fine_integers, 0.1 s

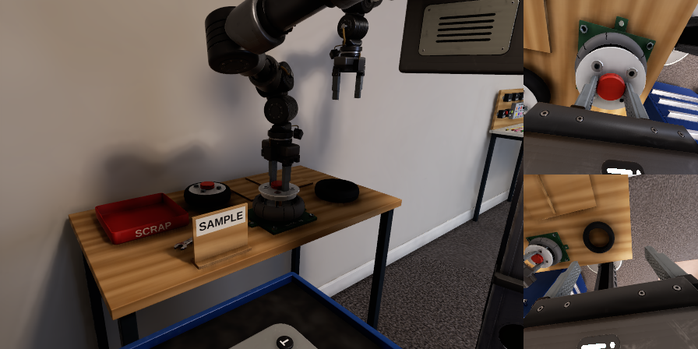R 441 -300 1170, 0 0 -100, -19 -98 0, 110. L 462 44 943, 0 0 -100, -97 25 0, 44. Base. Camera -58 769 1255, 60 -74 -30, -78 -63 1
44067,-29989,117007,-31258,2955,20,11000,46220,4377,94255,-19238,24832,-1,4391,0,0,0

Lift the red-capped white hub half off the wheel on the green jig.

44037,-29991,117009,-31259,2955,16,11000,46195,4426,94386,-19253,24837,20,3397,6,1,1
